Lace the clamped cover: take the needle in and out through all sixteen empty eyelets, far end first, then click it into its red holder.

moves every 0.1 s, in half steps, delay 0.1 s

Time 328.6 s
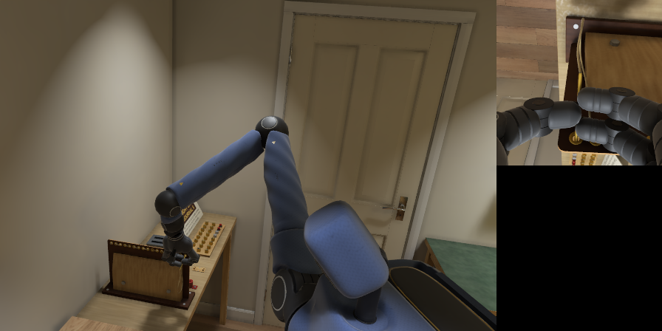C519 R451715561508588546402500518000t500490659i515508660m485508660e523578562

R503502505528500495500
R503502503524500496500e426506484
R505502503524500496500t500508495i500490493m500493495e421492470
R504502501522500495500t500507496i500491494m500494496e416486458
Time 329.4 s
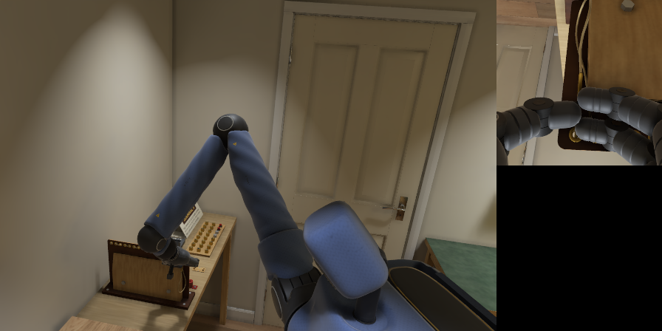C519 R451716564513567573402500518000t500490659i515508660m485507660e489574547

R503500503504500499500m500493496
Rt500509494
Ri500492496m500492495
hold
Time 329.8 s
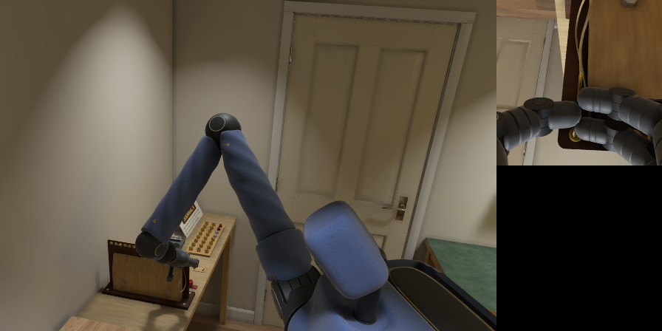C519 R451716564513566574402500518000t500490659i515508660m485507661e486574545

Rt500510494
hold
hold
Rt500511493i500491495m500491494
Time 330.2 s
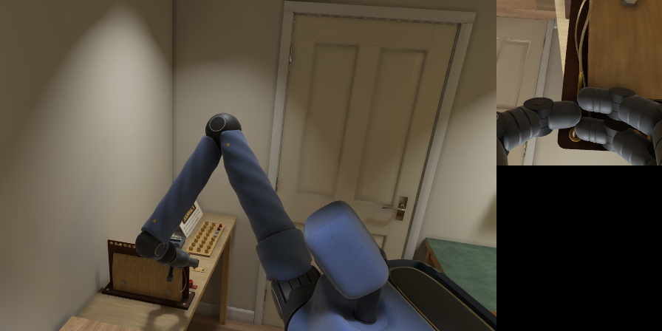C519 R451717564513566574402500518000t500490659i515508660m485507661e486574545

hold
Re493504496
R504500501e489496487
Re487492484
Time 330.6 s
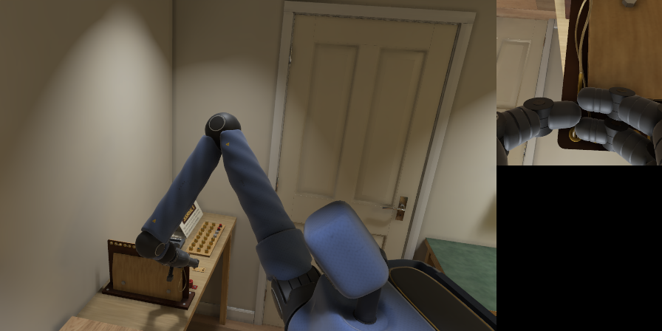C519 R451717564513566574402500518000t500490659i515508660m485507661e485573544

hold
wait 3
Rt500510493i500492495m500492494
Rt500503497i500499498m500499497
Rt500495499i500506500m500507499
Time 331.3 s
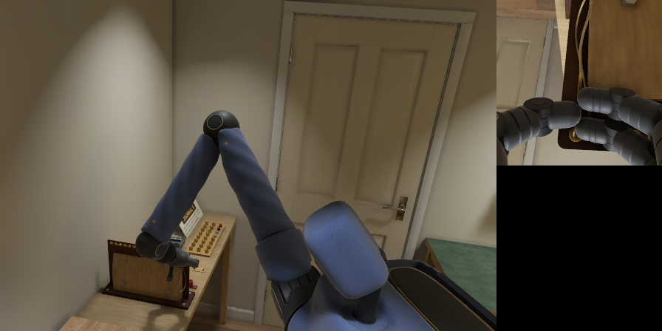C519 R451717564513566574402500518000t500490658i515508659m485508660e485572542

R504498501t500491501i500509501m500509500
Rt500490501i500510502m500510501
Rt500495501i500505501m500505501
hold
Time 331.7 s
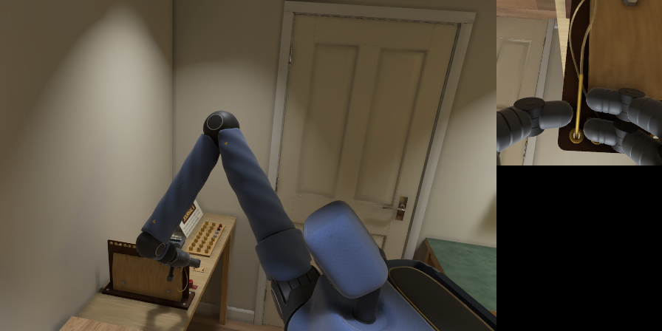C519 R451717565513566574402500518013t500481658i515517660m485517660e485572542

hold
hold
hold
R501500494e492504498
